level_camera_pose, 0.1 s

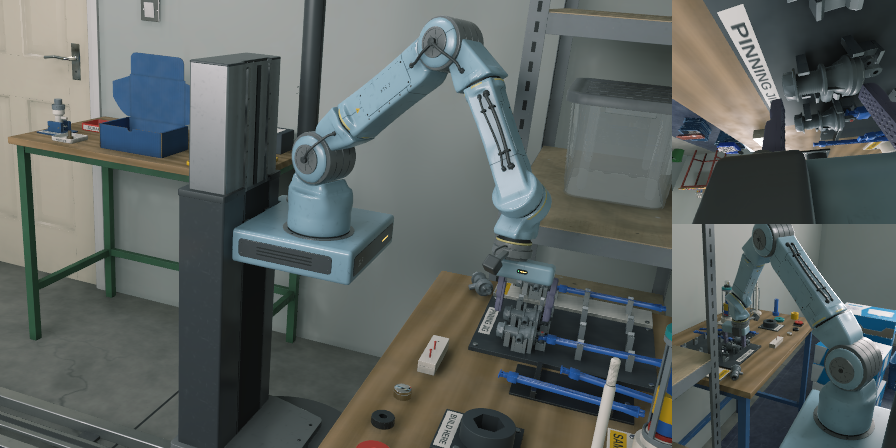R 337 524 1189, -7 99 -15, 93 1 -37, 72. Base. Camera 566, 2 31 95, 100 -7 0
R584631547493599485593501463072 B500500500

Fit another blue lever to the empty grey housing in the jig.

R586626544495599487588498452032
